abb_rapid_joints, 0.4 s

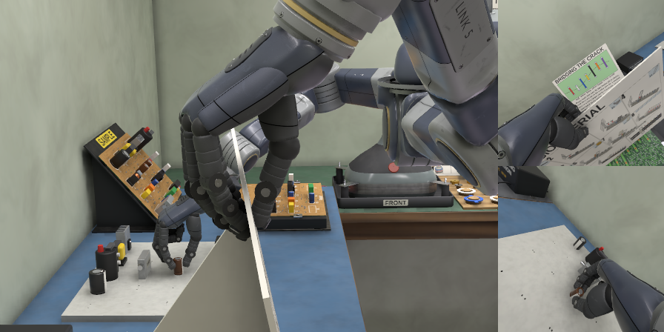R joints 26 85 -108 87 53 -41 52, 559 -21 39, 5 2 -100, 87 49 6, 11, tips 15 33 124, 24 60 125, 6 59 125, -10 40 65, -22 39 59. L joints 104 102 -40 34 85 -110 -46, 170 716 377, -3 -10 -99, -97 -24 5, 0, tips 15 -39 123, 21 -52 125, 3 -50 124, -12 -49 122, -28 -50 109. Torso joints 534. Base. Camera 7 1209 531, 30 -93 -22, -95 -30 -3
T_ROB_R: MoveAbsJ [25.9,84.9,-108.2,87.0,52.6,-41.2,52.4], vmax, fine, tool0;
T_ROB_R: g_MoveTo 11.5;
T_ROB_R: Set_thumb [15.1,33.2,124.2];
T_ROB_R: Set_index [23.8,60.0,125.4];
T_ROB_R: Set_middle [6.4,59.4,124.7];
T_ROB_R: Set_ring [-9.9,40.1,65.3];
T_ROB_R: Set_little [-21.6,39.2,59.1];
T_ROB_L: MoveAbsJ [103.9,102.0,-39.5,33.8,85.1,-110.0,-45.6], vmax, fine, tool0;
T_ROB_L: g_MoveTo 0.0;
T_ROB_L: Set_thumb [15.0,-39.4,123.5];
T_ROB_L: Set_index [21.0,-51.6,124.6];
T_ROB_L: Set_middle [3.0,-50.2,123.6];
T_ROB_L: Set_ring [-11.8,-48.9,121.6];
T_ROB_L: Set_little [-27.9,-49.7,109.4];
Set_torso [533.9];
Set_base [0.0,0.0,0.0];

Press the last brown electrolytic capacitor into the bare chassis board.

T_ROB_R: MoveAbsJ [29.7,88.4,-107.4,90.4,56.5,-41.4,50.2], vmax, fine, tool0;
T_ROB_R: g_MoveTo 0.0;
T_ROB_R: Set_thumb [16.3,44.2,120.7];
T_ROB_R: Set_index [22.7,54.4,123.0];
T_ROB_R: Set_middle [6.4,54.3,122.5];
T_ROB_R: Set_ring [-9.8,40.0,60.0];
T_ROB_R: Set_little [-20.5,40.2,54.8];
T_ROB_L: MoveAbsJ [104.1,101.8,-39.4,34.2,85.2,-110.0,-45.4], vmax, fine, tool0;
T_ROB_L: Set_thumb [17.0,-72.4,105.5];
T_ROB_L: Set_index [18.6,-26.8,109.7];
T_ROB_L: Set_middle [5.0,-41.3,118.2];
T_ROB_L: Set_ring [-11.6,-45.0,119.3];
T_ROB_L: Set_little [-27.8,-49.7,109.4];
Set_torso [535.3];
Set_base [-0.1,-0.2,0.0];
